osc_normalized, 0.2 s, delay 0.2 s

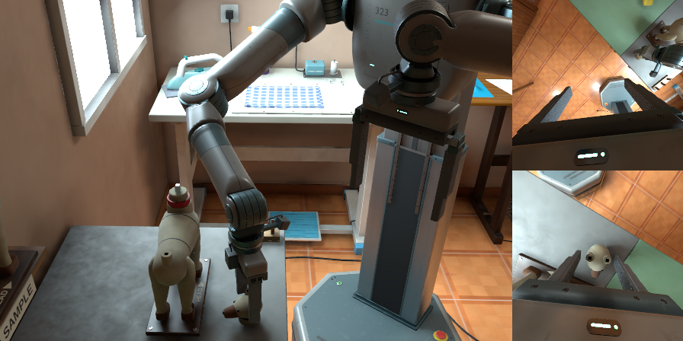R 620 -56 51, 0 0 -100, 53 85 0, 80. L 597 233 457, 0 0 -100, 0 -100 0, 128. Base. Camera 1258 498 920, -66 -54 -52, -64 77 0

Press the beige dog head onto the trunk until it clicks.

[-0.004, 0.003, -0.010, -0.003, 0.006, 0.000, 0.23, 0.000, 0.000, 0.000, 0.000, 0.000, 0.000, -1.00, 0.000, 0.000, 0.000]
